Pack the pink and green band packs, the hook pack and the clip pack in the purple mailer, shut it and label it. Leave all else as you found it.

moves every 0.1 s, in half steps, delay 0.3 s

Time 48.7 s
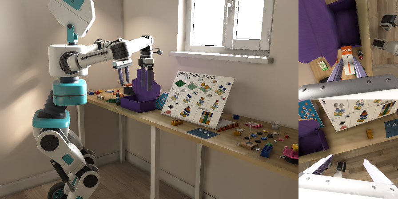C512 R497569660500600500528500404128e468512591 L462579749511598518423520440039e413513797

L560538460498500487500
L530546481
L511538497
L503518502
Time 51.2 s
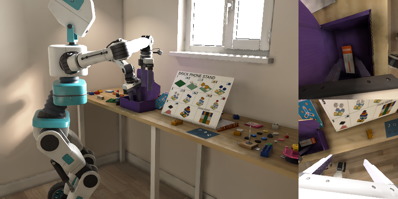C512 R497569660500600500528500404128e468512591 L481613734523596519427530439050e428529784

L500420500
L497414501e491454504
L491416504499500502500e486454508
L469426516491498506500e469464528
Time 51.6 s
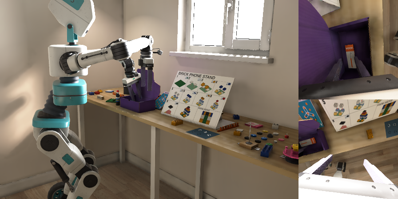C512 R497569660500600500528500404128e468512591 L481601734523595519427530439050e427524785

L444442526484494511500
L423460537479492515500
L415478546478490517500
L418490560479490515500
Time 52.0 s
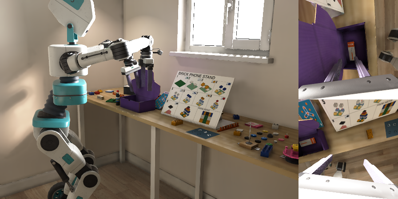C512 R497569660500600500528500404128e468512591 L474582737519597513427523436050e420514791

L428496571482488514500
L448502583483486513500
L471506593485486509500
L497510597489488507500e434518527
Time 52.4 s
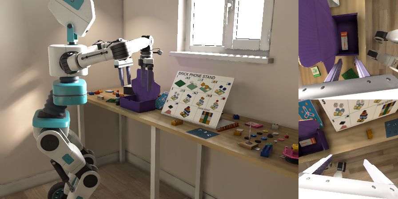C512 R497569660500600500528500404128e468512591 L457579749508600498431504428050e401518806

L521512595491490504500e461510513
L540514591493492500500
L551516588495494497500
L558516585496494495500
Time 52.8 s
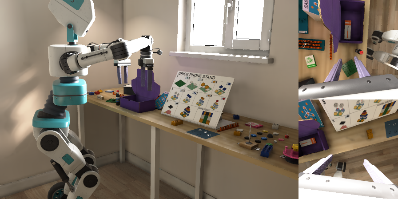C512 R497569660500600500528500404128e468512591 L455580770504599488438493422050e386522813

L565516581498494492500
L570518576501496491500
L572518578502498489500
L576518575501498487500e537502485
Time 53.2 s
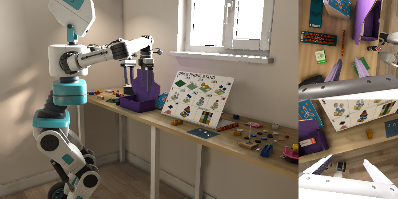C512 R497569660500600500528500404128e468512591 L467584789508598484441491420050e388525812

L577520574501498487500
L571528568503498488500
L563542558503498488500
L544556539504500490500
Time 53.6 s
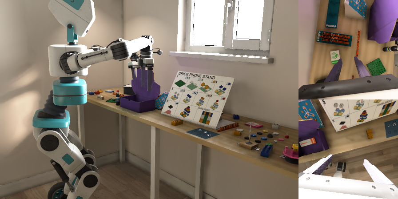C512 R497569660500600500528500404128e468512591 L480587803514598483442495419050e395526810

L527564521503500495500
L514560508
L506550501
L500530500
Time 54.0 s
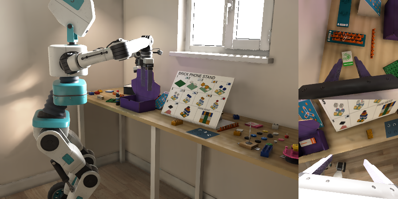C512 R497569660500600500528500404128e468512591 L491597814521597484442499419050e404530806

hold
hold
hold
L502500501500500500516
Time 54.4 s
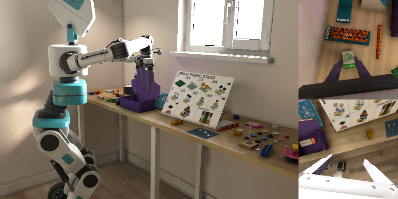C512 R497569660500600500528500404128e468512591 L492606815521597485442500419050e406535804

hold
hold
hold
hold
hold
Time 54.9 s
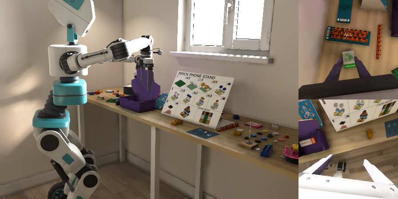C512 R497569660500600500528500404128e468512591 L492606815521597485442500419054e406535804

L500502500
L500518500
L501534498
L499542497
L500538500e502510497
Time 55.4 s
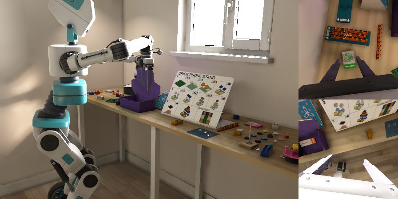C512 R497569660500600500528500404128e468512591 L492607815521597485442500419066e406536804

L500522500
hold
hold
hold
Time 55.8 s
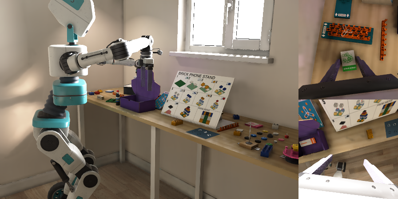C512 R497569660500600500528500404128e468512591 L492615815521597485442500419066e407538804

L500500500500500500497
hold
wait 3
L500500500500500500497
hold
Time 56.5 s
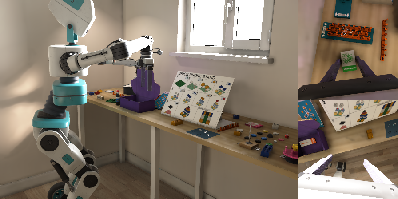C512 R497569660500600500528500404128e468512591 L492615815521597485442500419063e407538804

L500500500500500500497
hold
L500502500500500500497
hold
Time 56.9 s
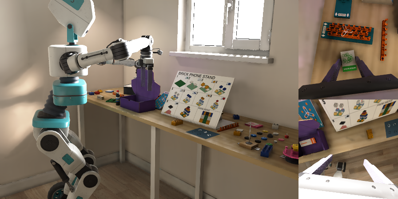C512 R497569660500600500528500404128e468512591 L492615815521597485442500419057e407538804

L500502500500500500497
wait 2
L500496500500500500497
L500476500
L500450500
L495428497
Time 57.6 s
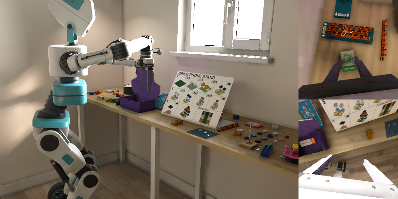C512 R497569660500600500528500404128e468512591 L492615815521597485442500419054e407538804

L486424492499500502500
L459448475489498503500
L432476453480496506500e435490533
L415498443476492509500e425496534
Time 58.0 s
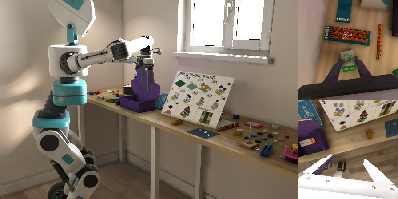C512 R497569660500600500528500404128e468512591 L492605815521597485442500419054e405535805

L412506436474490512500
L410508432473486516500
L415502428475484522500
L422492425477480530500
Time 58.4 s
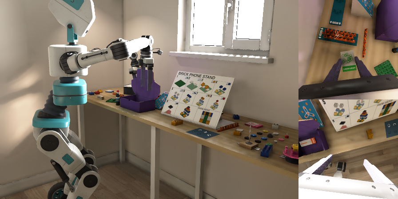C512 R497569660500600500528500404128e468512591 L479598806519595475445489417054e393532811

L428482422478474536500
L442474422483470539500
Re500500500 L458466424489468540500e511486497
L474460425494468541500e528482494
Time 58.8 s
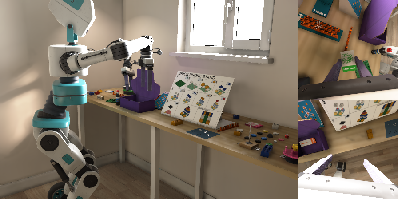C512 R497569660500600500528500404128e468512591 L459598789507591459463464415054e379533815

L486458423499468539500e541482490
L500456420506466536500e551480487
L514454417513466532500e562470480
L528458416521468520500e565464475
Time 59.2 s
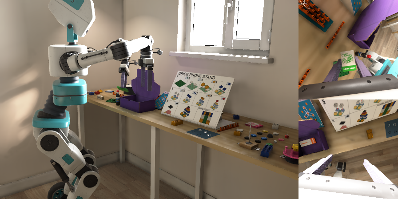C512 R497569660500600500528500404128e468512591 L451590772492588452497452412054e384529814

L539466418528472508500
L548476422534476495500
L556486429538476484500
L559498440538476477500
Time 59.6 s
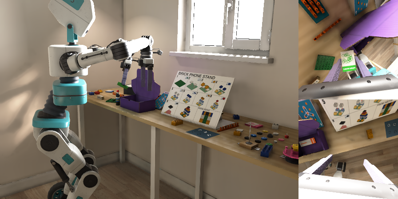C512 R497569660500600500528500404128e468512591 L455581754485591461527466410054e398522808

L559508454535476474500
L556520467532470475500
L552526476531466477500
L546532484527466479500
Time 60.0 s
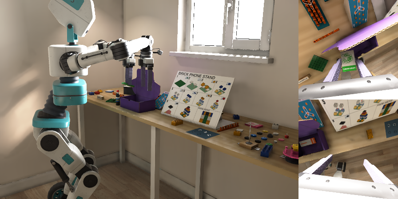C512 R497569660500600500528500404128e468512591 L467579740502599487540488409054e412513798

L538538488521470482500e542488448
L523544493512482489500
L512542496
L504528498500500500500
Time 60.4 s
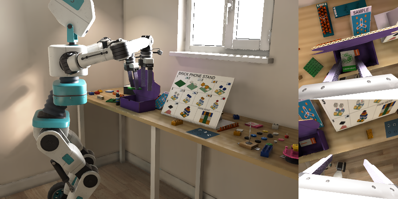C512 R497569660500600500528500404128e468512591 L477584735516598510558499418054e421510788

L500510500
hold
hold
L500520500
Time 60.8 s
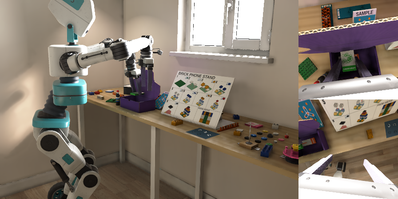C512 R497569660500600500528500404128e468512591 L481592734520597517564500423054e426512783

L500540500
L500558500
L498564499
L498556499
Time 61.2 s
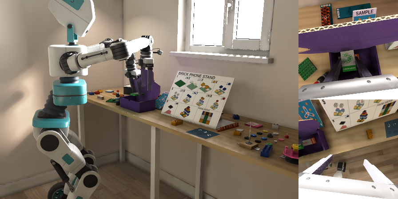C512 R497569660500600500528500404128e468512591 L481594734520597517564500423054e426513784

L501542498
L500530500e505510496
L500522500
L500512500
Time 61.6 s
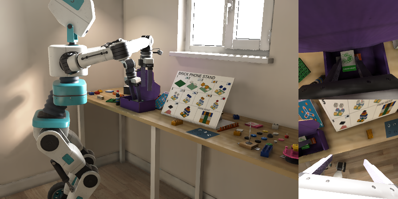C512 R497569660500600500528500404128e468512591 L481606734520597517564500423054e428519783

hold
hold
L500502500500500500516
hold
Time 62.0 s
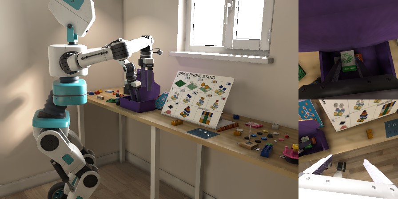C512 R497569660500600500528500404128e468512591 L481611734520597517564500423054e429521782

hold
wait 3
L500484500
L500458500
L500434500
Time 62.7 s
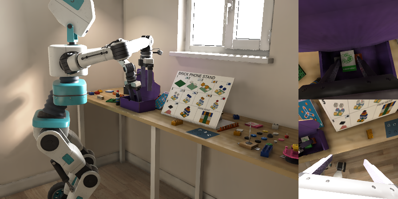C512 R497569660500600500528500404128e468512591 L481612734520597517564500423070e429522782

L500420500
L497414505e482452506
L491414511
L474430526497506505500
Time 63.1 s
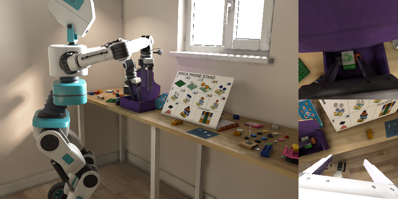C512 R497569660500600500528500404128e468512591 L481604734520597517564500423070e427518783

L453458553493514515500
L437484571492520521500
L432498580491522523500
L436506585492522521500e423516563
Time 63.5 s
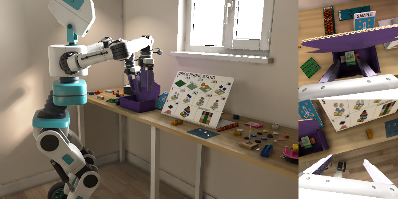C512 R497569660500600500528500404128e468512591 L478586737519597515562500422070e422509787

L441508588492522516500
L448506592493522515500
L454508596494522513500
L459506600496522510500
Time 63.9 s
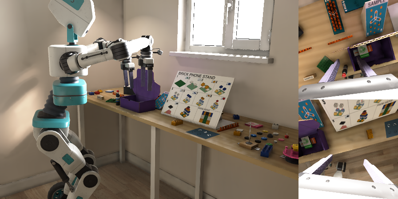C512 R497569660500600500528500404128e468512591 L462584756505600506547502412070e401513805

L464506600496522507500
L468506600497522505500e436512519
L468506600498520503500
L468506600498520503500
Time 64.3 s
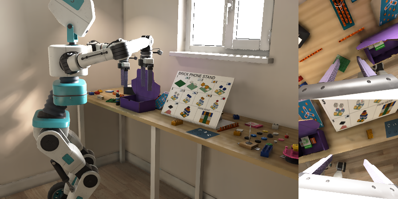C512 R497569660500600500528500404128e468512591 L452586777498600500531501405070e385519812

L467508602496522502500
L467506602497522501500
L466506601497520501500
L464506600497520501500
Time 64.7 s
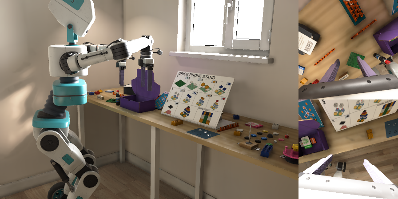C512 R497569660500600500528500404128e468512591 L446587797495600498518499402070e376521815

L462506599498520499500
L460506598501520498500
L459504597501520498500e479500499
L456504597501520498500
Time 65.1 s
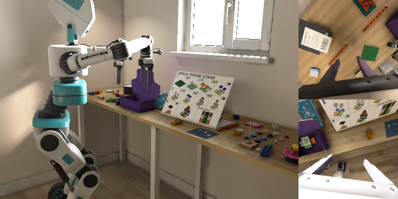C512 R497569660500600500528500404128e468512591 L438588819494600495503495400070e367525816

L454504596502522497500
L453506595503522495500
L454504596505520496500
L455510595508522495500
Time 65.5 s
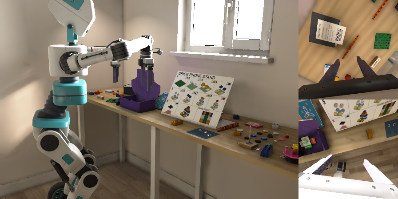C512 R497569660500600500528500404128e468512591 L428589843495600495486494401070e362526816

L460518591508524495500
L466536573505518496500
L480554547504508498500
L490562524
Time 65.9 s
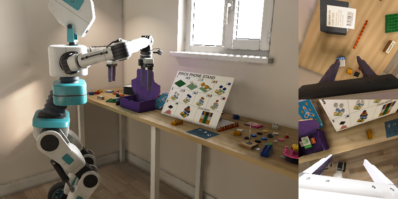C512 R497569660500600500528500404128e468512591 L419591861498600497472497404070e362527816

L496558510
L501542503
L503520499
hold
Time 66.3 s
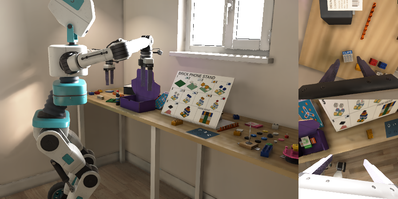C512 R497569660500600500528500404128e468512591 L413601872500600499464499407070e364529816

hold
hold
Re500500500 L500518500500502500491e502496501
L500536500
